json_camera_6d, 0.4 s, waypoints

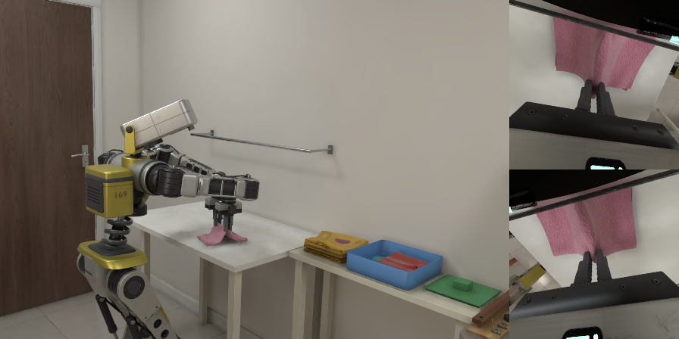R -119 263 2009, -4 99 16, 85 -5 52, 10. L -171 247 2092, -4 99 16, -85 5 -52, 11. Base. Camera 649, 4 -99 -16
{"right": {"position": [-0.119, 0.263, 2.009], "rotation": [-0.521, -0.157, 0.839, 0.852, -0.046, 0.521], "gripper": 0.010}, "left": {"position": [-0.171, 0.247, 2.092], "rotation": [0.520, 0.158, -0.839, -0.853, 0.052, -0.519], "gripper": 0.011}, "base": [0.000, 0.000, 0.000]}

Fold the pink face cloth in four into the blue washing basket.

{"right": {"position": [-0.115, 0.193, 1.996], "rotation": [-0.536, -0.156, 0.830, 0.844, -0.058, 0.534], "gripper": 0.007}, "left": {"position": [-0.169, 0.175, 2.081], "rotation": [0.540, 0.157, -0.827, -0.841, 0.064, -0.537], "gripper": 0.007}, "base": [0.000, 0.000, 0.000]}
